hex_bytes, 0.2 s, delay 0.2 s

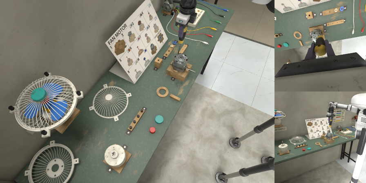R 182 639 695, 0 100 0, 51 0 86, 31. Base. Camera 913, -5 87 50, 100 6 0

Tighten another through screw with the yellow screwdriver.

8027F78007EC7FCD3BCE0800800800
